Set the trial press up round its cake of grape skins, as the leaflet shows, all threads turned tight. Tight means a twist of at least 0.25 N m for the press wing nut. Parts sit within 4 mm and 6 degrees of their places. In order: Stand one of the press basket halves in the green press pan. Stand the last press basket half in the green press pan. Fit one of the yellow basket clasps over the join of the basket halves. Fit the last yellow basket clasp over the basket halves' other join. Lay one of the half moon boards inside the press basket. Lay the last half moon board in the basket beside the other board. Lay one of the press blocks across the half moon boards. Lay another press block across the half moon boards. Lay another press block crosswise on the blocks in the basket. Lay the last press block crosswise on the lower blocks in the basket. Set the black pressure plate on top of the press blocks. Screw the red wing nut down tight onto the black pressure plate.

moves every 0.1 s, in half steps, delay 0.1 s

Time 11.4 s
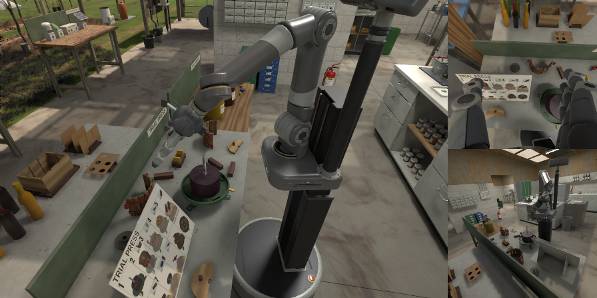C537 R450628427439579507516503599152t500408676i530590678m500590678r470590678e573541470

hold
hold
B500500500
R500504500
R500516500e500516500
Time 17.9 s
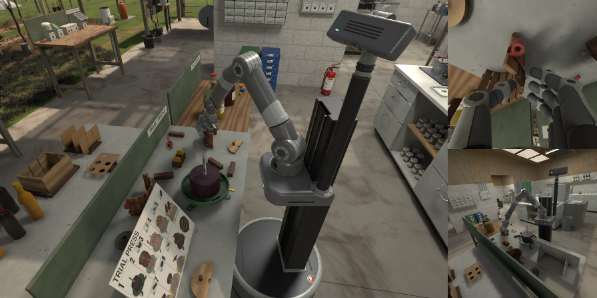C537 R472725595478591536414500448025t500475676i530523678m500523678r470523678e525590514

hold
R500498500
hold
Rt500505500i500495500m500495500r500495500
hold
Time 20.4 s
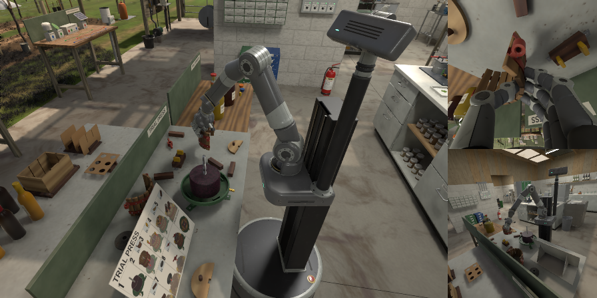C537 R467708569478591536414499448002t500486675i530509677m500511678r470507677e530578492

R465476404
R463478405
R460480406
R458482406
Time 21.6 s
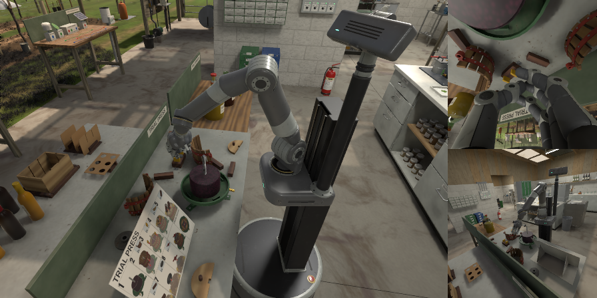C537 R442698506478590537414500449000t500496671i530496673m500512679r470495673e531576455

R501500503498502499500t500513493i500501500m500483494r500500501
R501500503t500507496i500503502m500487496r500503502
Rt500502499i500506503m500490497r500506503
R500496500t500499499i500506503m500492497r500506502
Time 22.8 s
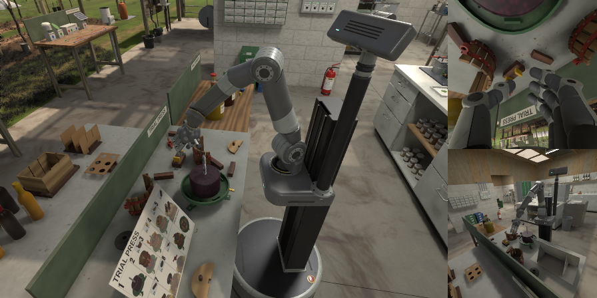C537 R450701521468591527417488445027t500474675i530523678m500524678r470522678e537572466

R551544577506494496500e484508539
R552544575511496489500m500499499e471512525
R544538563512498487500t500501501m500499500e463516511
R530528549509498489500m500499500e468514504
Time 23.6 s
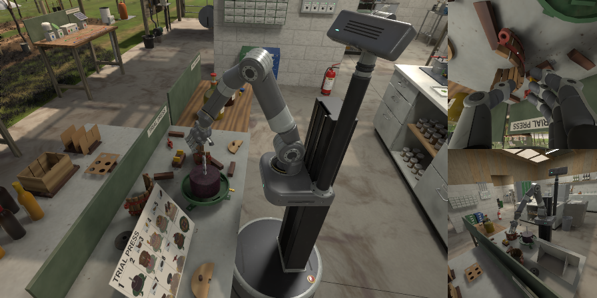C537 R464714543475591534419500441025t500475676i530523678m500523678r470523678e528576475

hold
R496514505
R492530510
R488540514
R488538514
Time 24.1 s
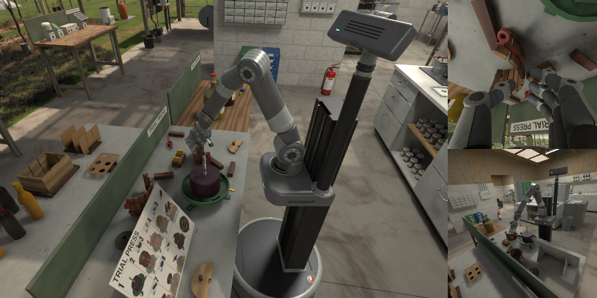C537 R464717544475591534419500442025t500475676i530523678m500523678r470523678e525578477

R490534513
R494528510
R496514505502498501500
hold
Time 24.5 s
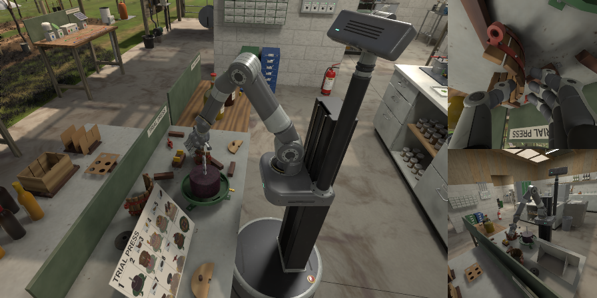C537 R461725547475591534419500441025t500475676i530523678m500523678r470523678e519582481

R501498498500500500500
hold
R499500502
Rt500505500i500496500m500495500r500496500
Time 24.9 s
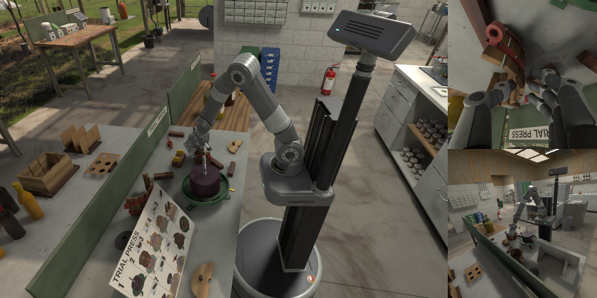C537 R461725547475591534419500441025t500475676i530523678m500523678r470523678e518582481

Rt500506500i500495500
Rt500506500i500495500m500495500r500495500
Rt500506500i500495500m500495500r500495500
Rt500506500i500495500m500495500r500495500
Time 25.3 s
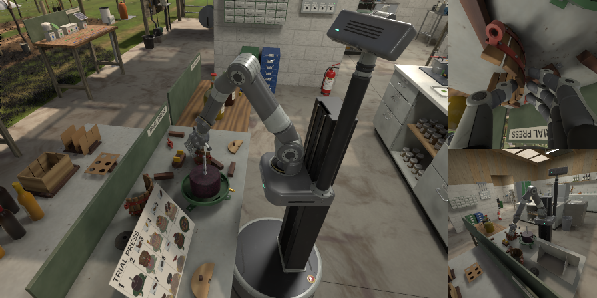C537 R461725547475591534419500441015t500480676i530519678m500518678r470519678e518582481

Rt500506500i500495500m500494500r500495500
Rt500503500i500495500m500494500r500495500
Rt500500499i500495500m500494500r500495500
Ri500495500m500500499r500495500
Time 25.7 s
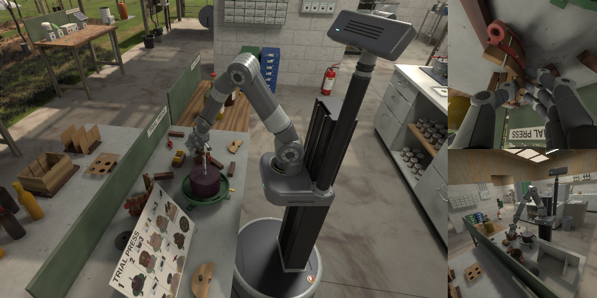C537 R461725547475591534419500441005t500485677i530513678m500513679r470513678e518582481

Rt500500499i500495500r500495500
Rt500512496i500496498m500493497r500497498
Rt500521491i500493496m500487496r500493496
R500496500t500523490i500492496r500492496
R499478497t500519491i500492496
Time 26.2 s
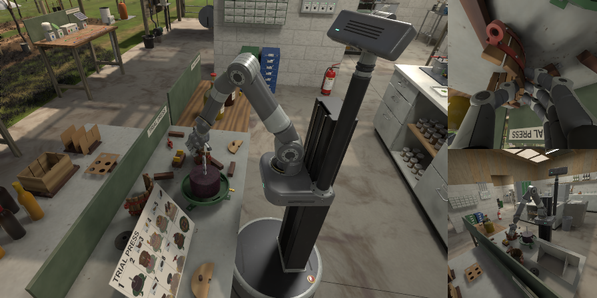C537 R461725547475591534419500441002t500485676i530509678m500511678r470509677e518582481

R498454495500502500500
R491430484500508500500t500521490i500490496m500487495r500491496e537474457
R483414467500514500500t500523488i500489495m500485494r500490495e543472442
R479410457503516499500t500526487i500488495m500484493r500488495e544476440
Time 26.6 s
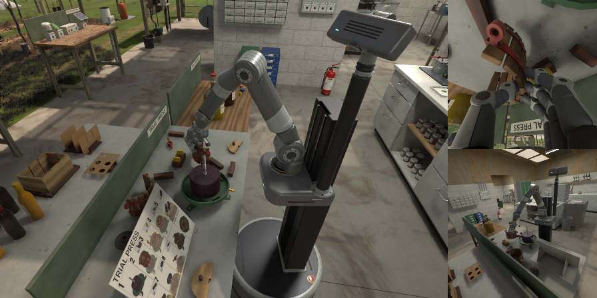C537 R460714544476591535417499444002t500486676i530509678m500511678r470509677e524579477

R477414450503516499500
R473418444501516498500t500525487
R471422439501518498500
R469426432503518499500
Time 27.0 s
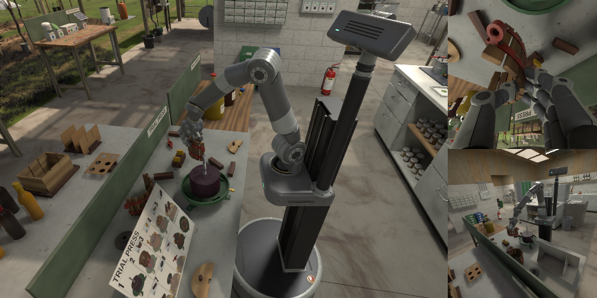C537 R455696533481591537411500455002t500486676i530509678m500511678r470509677e534574466

R467430426503518499500
R467438422501516498500
R465448417500516500500
R466458409500518500500
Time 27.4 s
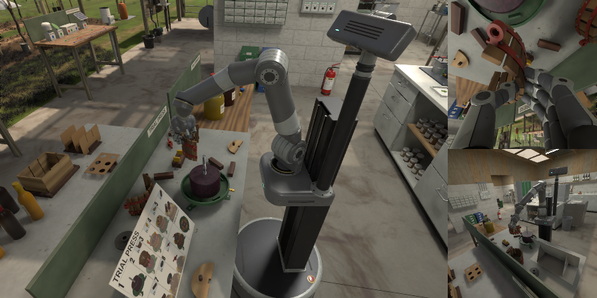C537 R448681516486591540406500466002t500486676i530509678m500511678r470509678e539572459

R470470404501516498500
R475490402501516498500e482516449
R480512404501516498500
R496538412501510498500
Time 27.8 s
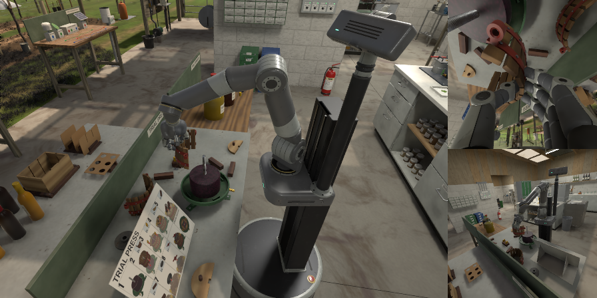C537 R442677495491591541402500479002t500486676i530509678m500511678r470509678e538574451

R512560427500504500500
R528574451m500483492
R536578469500500500500
R534564486
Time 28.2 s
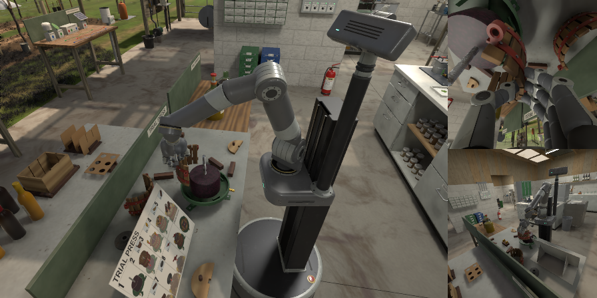C537 R446691481493591542402500482002t500486676i530509678m500511678r470509677e535577442

R527542496
R515518500
R504504500
hold
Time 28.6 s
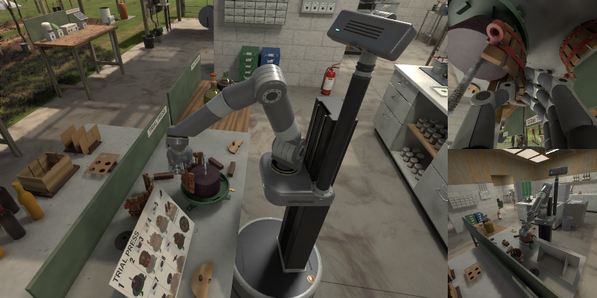C537 R451699480492591542402500482002t500486676i530509678m500511678r470508677e535579440

hold
R513508499501500496500
R525522497
R527530496501500496500
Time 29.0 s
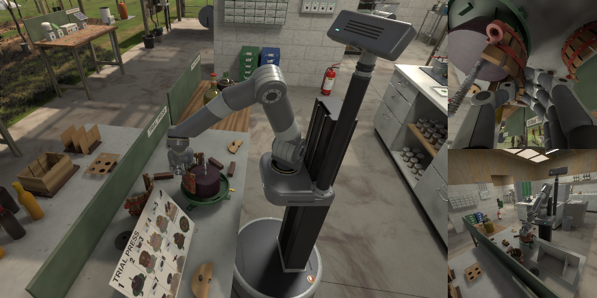C537 R452701480494591542402501482002t500486676i530509678m500511678r470508677e535579439

R525534497501500496500
R515534500501500496500
R506530500
R501516498
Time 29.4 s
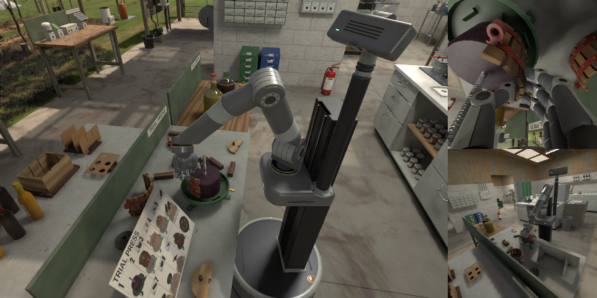C537 R457709480496590543402504482002t500486676i530509678m500511678r470508677e533580437

hold
R500496500
hold
hold
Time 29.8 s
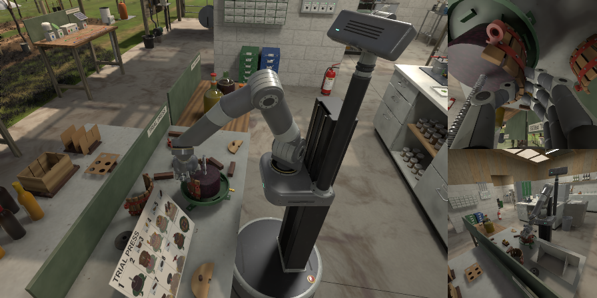C537 R457710479495590543402503482002t500486676i530509678m500511678r470508677e532581436

hold
Rt500513494i500494497m500491496r500495497
Rt500501500i500499500m500499500r500499500
Rt500499500i500501500m500501500r500501500
Rt500498500i500503500m500503500r500503500
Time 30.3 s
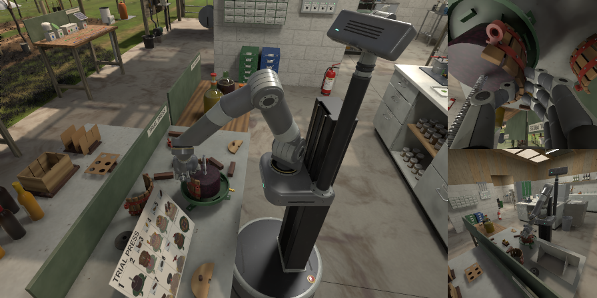C537 R457710480496590543402503482003t500485676i530509678m500511678r470509678e532581436

Rt500497499i500504499m500504499r500504499
R502496501t500493499i500509500m500508499r500510500
R500480500t500491500i500511501m500509500r500511501
R499464502499498502500t500494500
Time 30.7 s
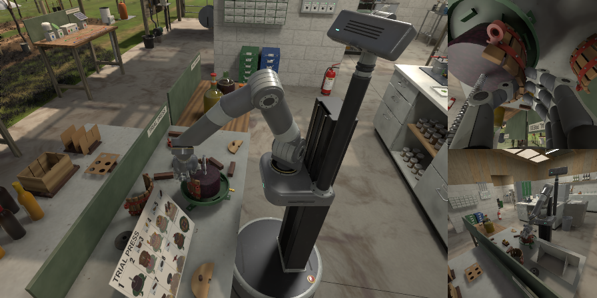C537 R457710480496590543402504482012t500481676i530514677m500516678r470514677e532581436

R492460503493486501500i500505500
R483466506486474503500r500502500
R465482512483460506500
R456496513481450510500
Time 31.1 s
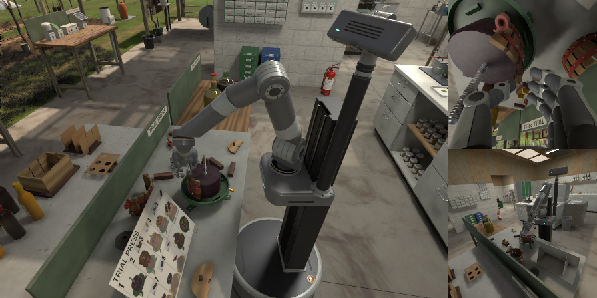C537 R455702480490592537404501472024t500475676i530523678m500523678r470522678e538576444

R455502510484448513500
R456504508488450514500
R458504507492454514500e494498536
R461506506497458514500e490500530
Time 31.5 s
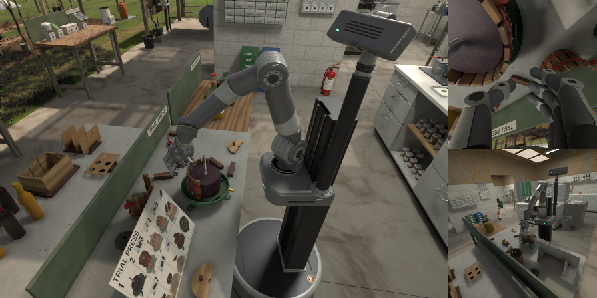C537 R444702482472594519421489439025t500475676i530523678m500523678r470523678e538573457

R462508502501460513500e487502538
R460510503506458513500
R454510503510454513500
R449512499513450510500
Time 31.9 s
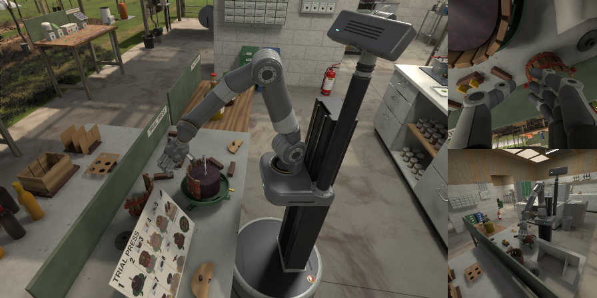C537 R435703482459591509446483417025t500475676i530523678m500523678r470523678e535573464

R444514495520446504500
R439514491525446502500
R439514484528446500500
R444514479527446496500
